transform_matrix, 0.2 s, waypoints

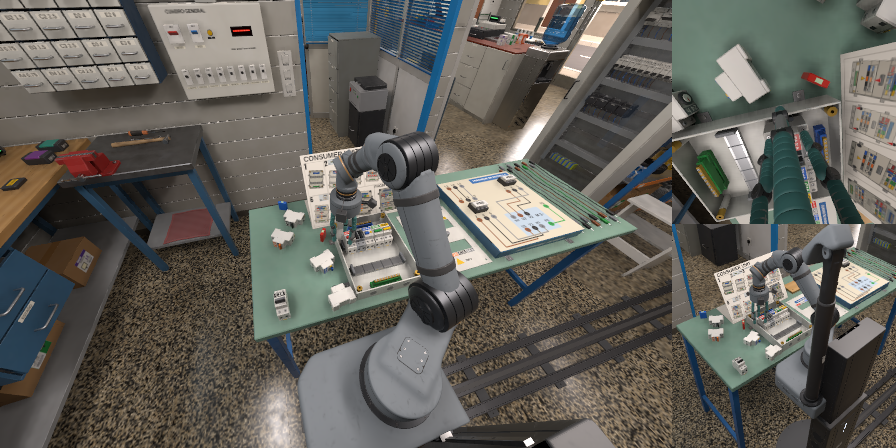R 527 -46 77, 0 2 -100, 88 48 1, 53. Base. Camera 16 144 734, 65 -21 -73, -30 -95 0
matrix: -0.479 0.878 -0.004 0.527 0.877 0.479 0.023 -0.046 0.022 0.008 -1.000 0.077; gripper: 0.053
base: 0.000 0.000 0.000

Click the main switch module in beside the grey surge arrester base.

matrix: -0.479 0.878 -0.004 0.527 0.877 0.479 0.023 -0.046 0.022 0.008 -1.000 0.078; gripper: 0.068
